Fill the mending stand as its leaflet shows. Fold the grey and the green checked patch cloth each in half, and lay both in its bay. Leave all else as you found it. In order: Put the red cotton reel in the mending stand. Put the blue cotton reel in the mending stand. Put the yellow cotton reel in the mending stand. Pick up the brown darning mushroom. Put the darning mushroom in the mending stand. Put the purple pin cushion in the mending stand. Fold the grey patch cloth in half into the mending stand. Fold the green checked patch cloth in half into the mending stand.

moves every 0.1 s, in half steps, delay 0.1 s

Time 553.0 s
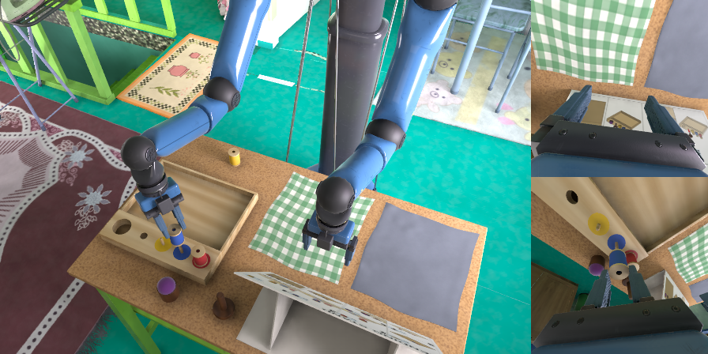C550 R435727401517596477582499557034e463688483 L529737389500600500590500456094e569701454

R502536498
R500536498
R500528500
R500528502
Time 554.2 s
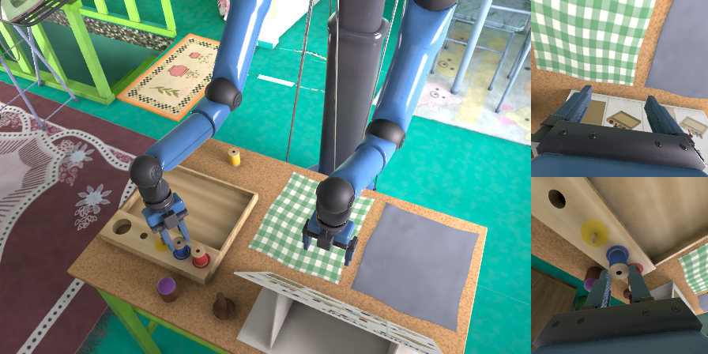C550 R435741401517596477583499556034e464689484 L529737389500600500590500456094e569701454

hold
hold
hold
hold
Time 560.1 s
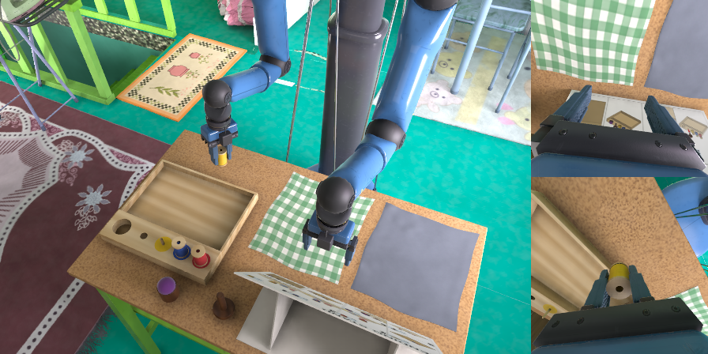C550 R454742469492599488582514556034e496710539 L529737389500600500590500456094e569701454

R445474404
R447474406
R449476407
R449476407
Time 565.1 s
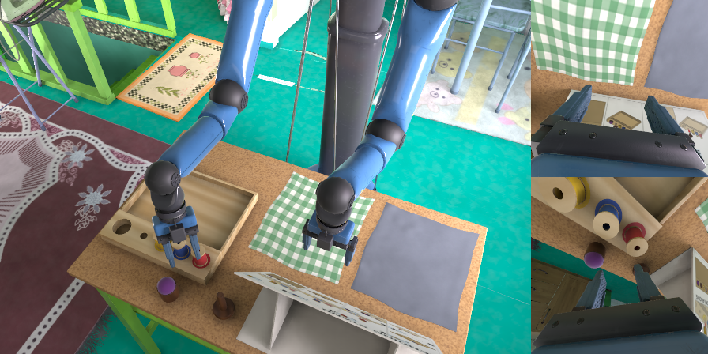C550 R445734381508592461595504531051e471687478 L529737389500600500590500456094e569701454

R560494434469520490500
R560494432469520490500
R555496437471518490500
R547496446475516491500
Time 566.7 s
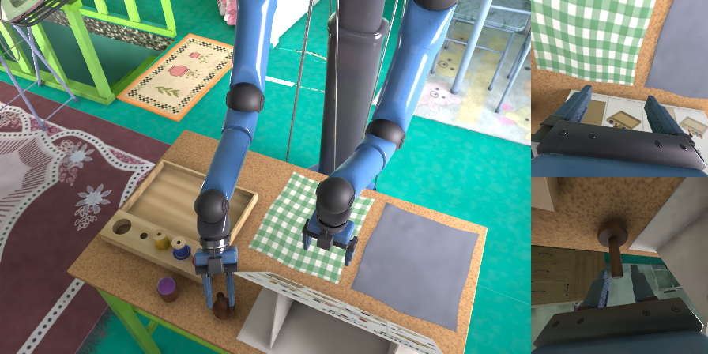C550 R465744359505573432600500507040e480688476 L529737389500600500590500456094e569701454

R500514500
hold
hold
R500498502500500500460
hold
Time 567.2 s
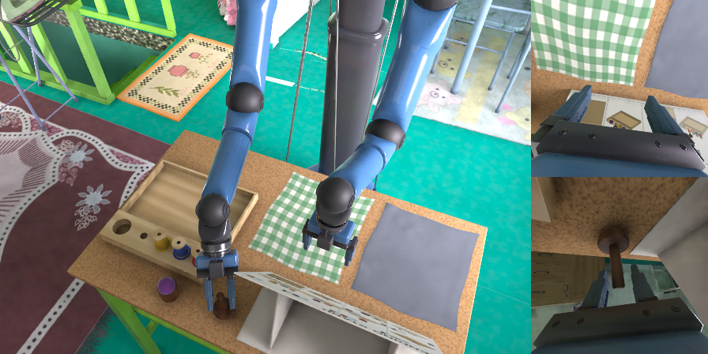C550 R465746359505573432600500507040e479687476 L529737389500600500590500456094e569701454

R500500500
hold
hold
hold
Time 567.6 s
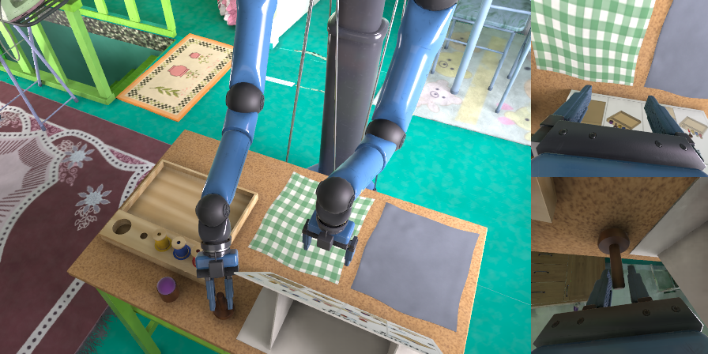C550 R465746359505573432600500507018e479687476 L529737389500600500590500456094e569701454

hold
hold
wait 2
R500472500 L499498506501500504500
R499446504498500498500 L500498512502500509500
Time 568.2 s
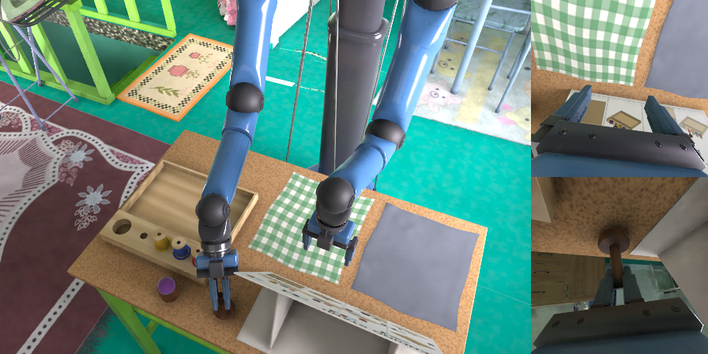C550 R465744359505573432600500507017e480688476 L528736389499600500590501456094e569701454

R501436527494500489500 L500496520505500517500
R504442552490500480500 L498494530507500526500
R507460569487500471500 L497494538508500530500
R507480579484498466500 L498492540508500532497
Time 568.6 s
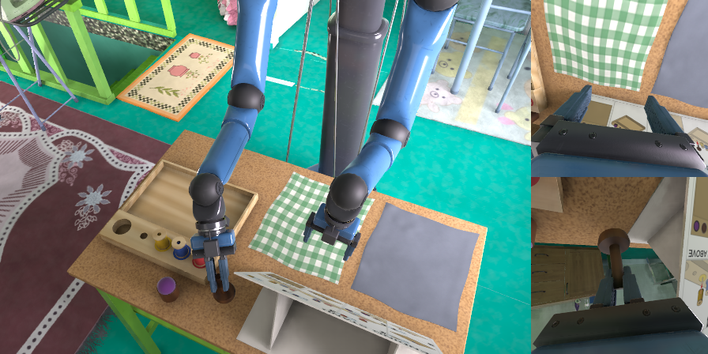C550 R465732369514567428599487507017e479696488 L528736395482598505588519457094e575704459

R511492580482498466500 L498492540510500534500
R516492576482500466500 L497492538511500537500
R522490576484500466500 L497492538509500536500
R526490574484500466500 L499490538510500534496
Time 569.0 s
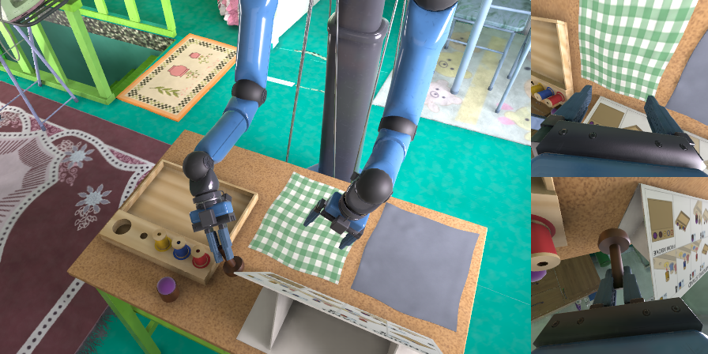C550 R468730386530552420593464511017e481705507 L527734404456589512580545459091e582707467

R529490573482500466500 L499490538510500534500
R529490573482500466500 L497490536510500534500
R529490571482500466500 L497490536512500535500
R530488569482500466500 L499488536512500535500
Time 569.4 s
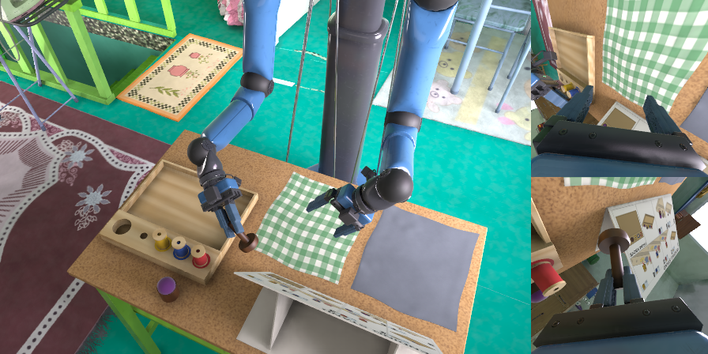C550 R475727404541530414579441517017e487709524 L527731413432571519562569464089e587709476

R531488569482498466500 L501488537510500534500
R535490570484498466500 L499486536509500536497
R536488568484500466500 L499486536509500536500
R536488568482500466500 L501488537510500534500
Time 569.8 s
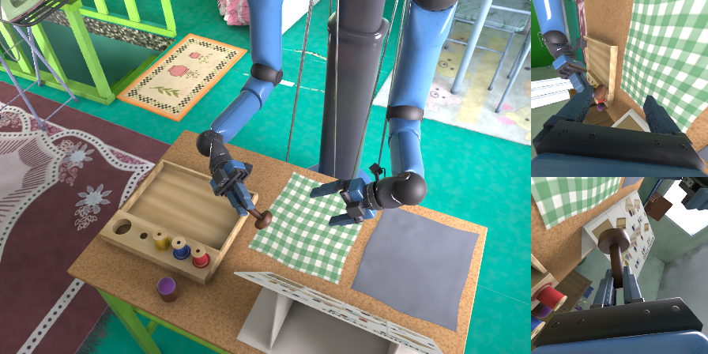C550 R482725417546511412564427524017e495710538 L527729420417552522544584469089e589710485

R538488568482500468500 L501488537510500534500
R542488567484500468500 L501486537510500534500
R547488564484500466500 L503486537510500534500
R551488563482498466500 L505486538510500534500
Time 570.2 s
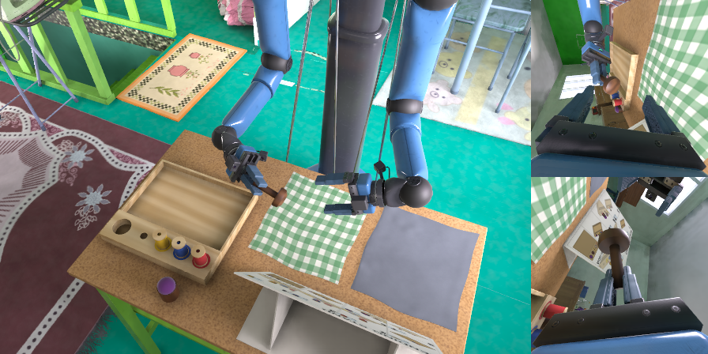C550 R491722432546489412544417534017e502708551 L527726428407526525520595475086e590710493

R553488561482498468500 L505486538510500534500
R552488557484500468500 L503486535510500532500
R542492545488500475500 L503488527507500526500
R529494530491500484500 L502492519505500517497
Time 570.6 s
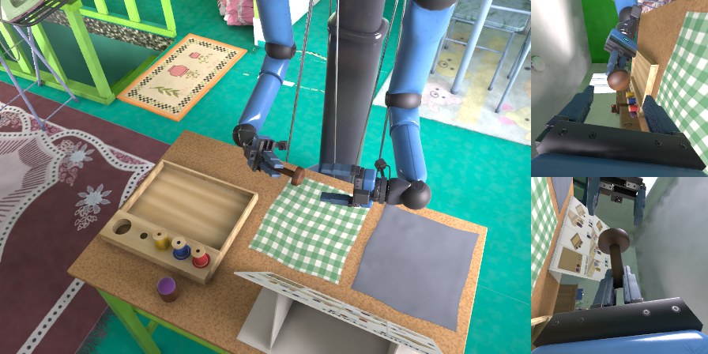C550 R502720444541469414525413543017e504705563 L528723436403502525497598482086e591709500

R513496515494500491500 L502496513504500511500
R503500505 L500498508503500507500
hold
hold
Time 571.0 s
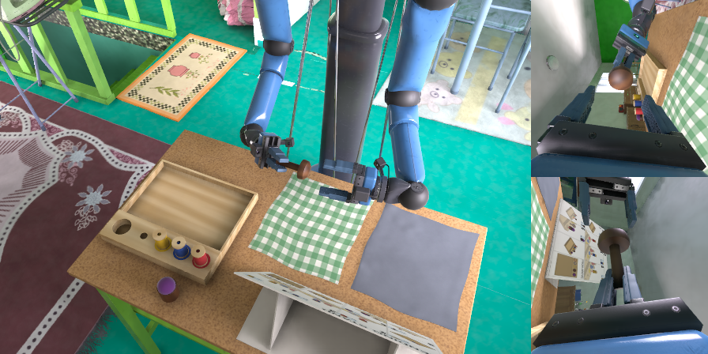C550 R503720446540465415522414546017e503704564 L528722438403496525492598483083e591709501

hold
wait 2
B500499497
B501494487
B503488474
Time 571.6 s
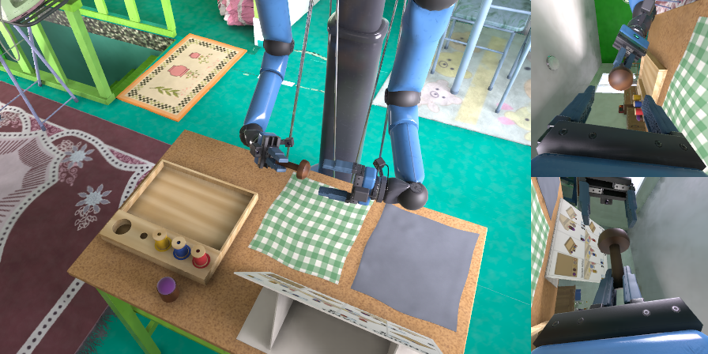C550 R501719447538465414523414545017e502704565 L526722438404496527491598484083e589709501

B504482461
B504477450
R496500501 B504472440
B505469433
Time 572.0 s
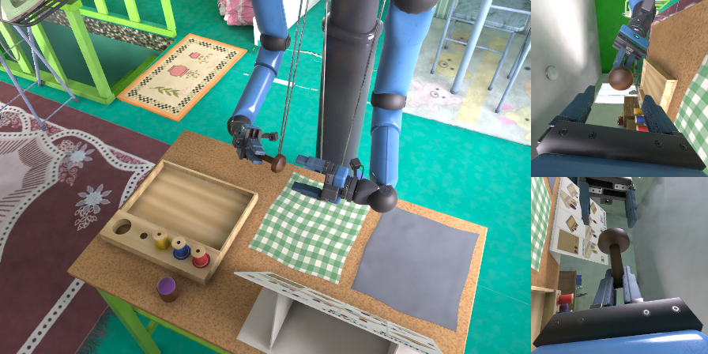C550 R480720458525465410529414541017e499704575 L503722445409496541489598485083e575709498

B505467428
B505467426
B505467427
B505469432
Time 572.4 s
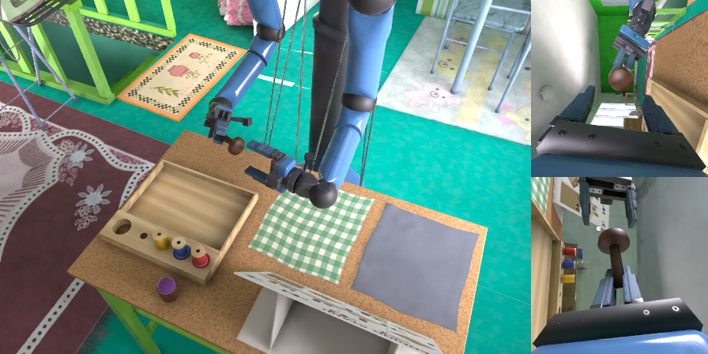C550 R452720480505465406537414534017e496704590 L472722463420496560486598488083e554709498

B504472438
B504476447
B503481458
B502487470
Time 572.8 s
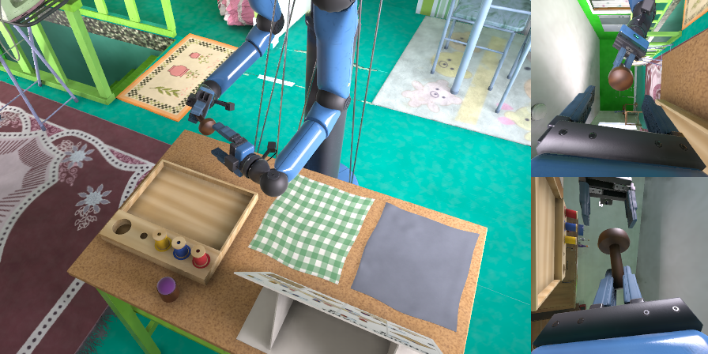C550 R434720502488465407543414527017e497704601 L451722482432496573484598490083e539709501

B501493484
hold
hold
hold
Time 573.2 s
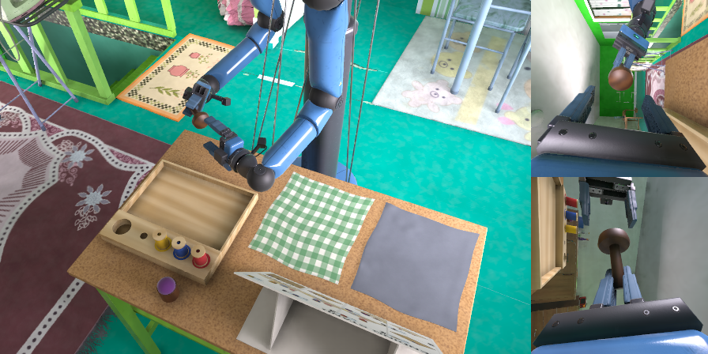C550 R433720504487465407543414526017e497704603 L449722483433496574484598491083e536709502

hold
hold
L488498522
L476498540
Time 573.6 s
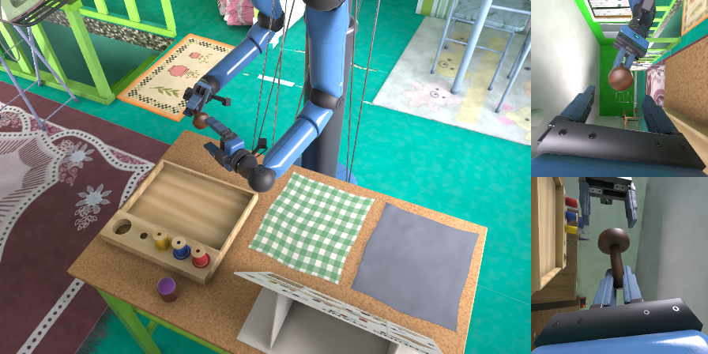C550 R433720504487465407543414526017e497704603 L448722485433496574484598491083e537709502

L472498550
L470498549
L476500542
L482500531
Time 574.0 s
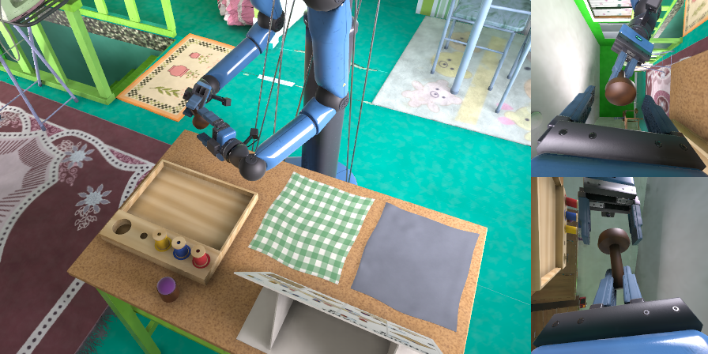C550 R433720504487465407543414526017e497704603 L442722495433496574484598491083e541708502

L491500517
L497500506
hold
L500498500500500500460
L500498500500500500460
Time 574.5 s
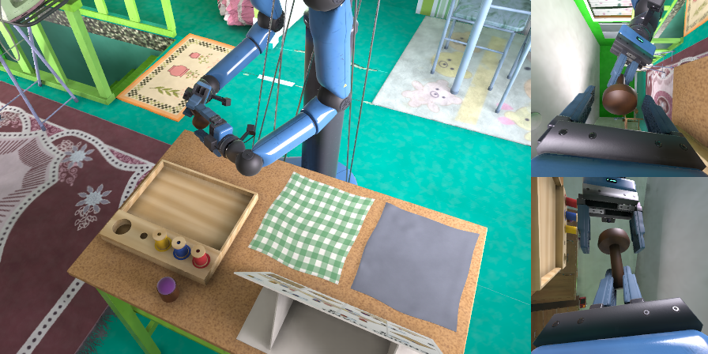C550 R433720504487465407543414526017e497704603 L441722498433496574484598491083e542708502

L500500500500500500460
hold
L500500500500500500460
L500500500500500500460
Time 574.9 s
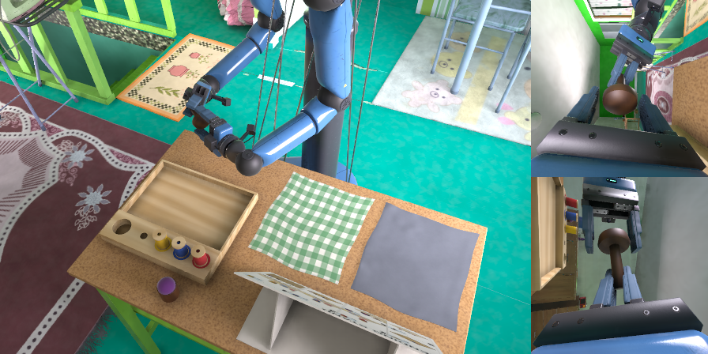C550 R433720504487465407543414526017e497704603 L441722498433496574484598491056e542708502

L500498500500500500490
L500498500500500500490
L500500500500500500490
hold
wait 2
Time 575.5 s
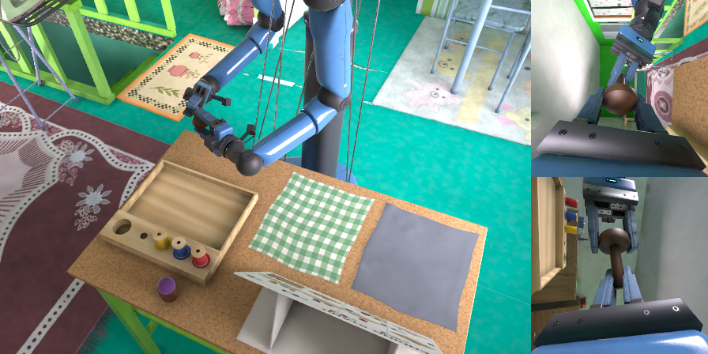C550 R433720504487465407543414526017e497704603 L441722498433496574484598491054e542708502

hold
hold
R500500500500500500533
hold
hold
L500498500
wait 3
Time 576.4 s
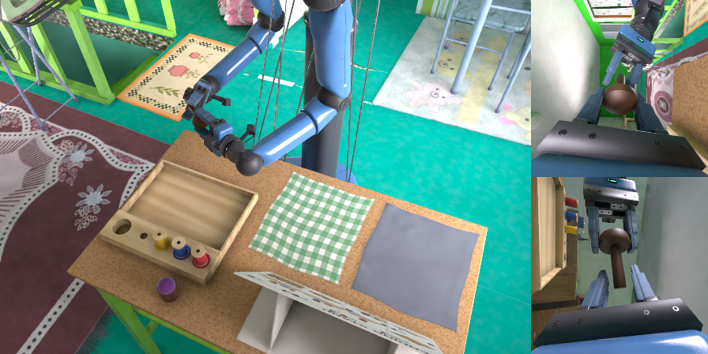C550 R433720504487465407543414526050e497704603 L440722497433496574484598491054e542708502

hold
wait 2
R487500524 L511500476498500500500
R475500544504500501500 L519500453496500499500
R477502536516500501500 L502502439485500491500
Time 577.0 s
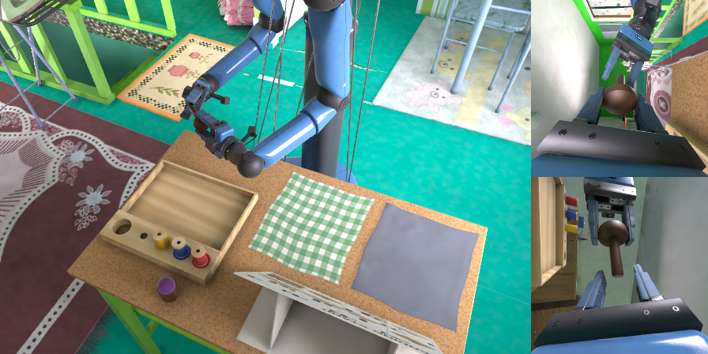C550 R430720509487466407543414525050e500704600 L443722492433498574484598489054e540708502

R486506518530500502500 L478506435474500485500
R495508507536502503500 L466506434469500482500
R498510502538502505500 L465506438467500481500
R500510500538502503500 L467504441467500481500
